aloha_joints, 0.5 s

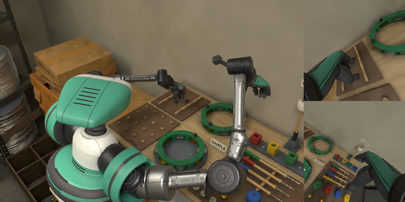R joints 132 59 -75 89 -94 98 -151, 536 -307 417, 0 0 -100, 100 0 0, 96, tips 15 -12 123, 21 106 124, 4 106 125, -13 107 122, -28 104 102. L joints 98 41 -87 84 57 -66 54, 677 180 86, 0 0 -100, -100 -8 0, 14, tips 15 -26 125, 15 -67 126, 7 -43 74, -10 -40 66, -21 -39 60. Torso joints 173. Base. Camera -286 -774 1107, 50 62 -60, 74 -67 -6
[1.706, 0.712, -1.514, 1.465, 0.999, -1.148, 0.948, 0.14, 0.015, -0.026, 0.125, 0.015, -0.067, 0.126, 0.007, -0.043, 0.074, -0.010, -0.040, 0.066, -0.021, -0.039, 0.060, 2.300, 1.026, -1.303, 1.555, -1.643, 1.719, -2.627, 1.00, 0.015, -0.012, 0.123, 0.021, 0.106, 0.124, 0.004, 0.106, 0.125, -0.013, 0.107, 0.122, -0.028, 0.104, 0.102, 0.173, 0.000, 0.000, 0.000]

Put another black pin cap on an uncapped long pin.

[1.649, 0.671, -1.480, 1.131, 1.051, -1.019, 0.736, 0.14, 0.015, -0.027, 0.125, 0.015, -0.067, 0.126, 0.007, -0.043, 0.073, -0.010, -0.040, 0.066, -0.022, -0.039, 0.059, 2.300, 1.027, -1.304, 1.555, -1.643, 1.718, -2.627, 1.00, 0.015, -0.012, 0.123, 0.021, 0.106, 0.124, 0.004, 0.106, 0.125, -0.013, 0.107, 0.122, -0.028, 0.104, 0.102, 0.173, 0.000, 0.000, 0.000]
